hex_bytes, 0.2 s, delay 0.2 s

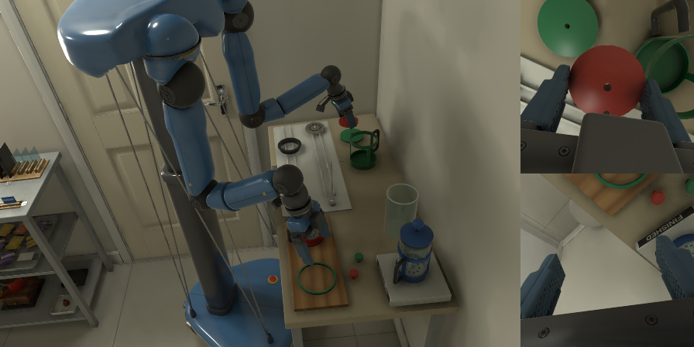R 39 917 791, 26 95 -15, 53 0 85, 94. L 227 992 1493, 29 95 10, 32 0 -95, 75. Base. Camera 1136, -8 63 77, 99 12 0

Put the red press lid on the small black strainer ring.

800800800800800800000713A546B775C805A09470800800800
